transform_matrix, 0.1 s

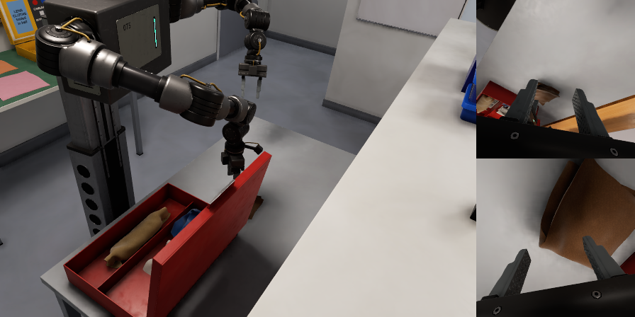R 455 33 72, 3 -4 -100, 59 -81 5, 72. L 392 340 260, 13 -38 -91, 94 35 -1, 49. Base. Camera 802 -933 941, -26 76 -60, 93 37 7
right matrix: 0.810 0.586 0.029 0.455 0.587 -0.809 -0.042 0.033 -0.001 0.051 -0.999 0.072; gripper: 0.072
left matrix: -0.326 0.936 0.132 0.392 0.854 0.351 -0.384 0.340 -0.406 -0.013 -0.914 0.260; gripper: 0.049
base: 0.000 0.000 0.000

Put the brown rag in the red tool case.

right matrix: 0.810 0.586 0.029 0.455 0.587 -0.809 -0.042 0.033 -0.001 0.051 -0.999 0.062
left matrix: -0.326 0.936 0.132 0.392 0.854 0.351 -0.384 0.340 -0.405 -0.012 -0.914 0.261
